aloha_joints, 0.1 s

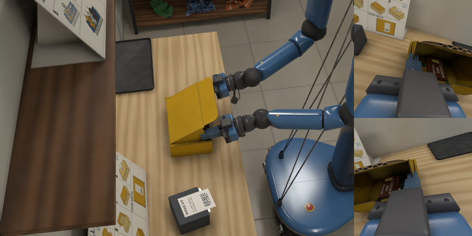R joints -27 -6 88 -77 -29 85, 568 -82 101, 97 -3 -24, -4 -100 -5, 2. L joints -17 -9 91 -72 -18 79, 571 136 100, 97 1 -23, 3 -100 6, 2. Torso joints 786. Base. Camera 660 1222 1580, 0 -62 -78, -99 10 -8
[-0.292, -0.164, 1.587, -1.258, -0.312, 1.376, 0.02, -0.478, -0.113, 1.541, -1.336, -0.506, 1.488, 0.02, 0.786, 0.000, 0.000, 0.000]

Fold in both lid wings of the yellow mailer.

[-0.299, -0.162, 1.555, -1.446, -0.312, 1.566, 0.00, -0.479, -0.111, 1.509, -1.447, -0.499, 1.604, 0.00, 0.786, 0.000, 0.000, 0.000]
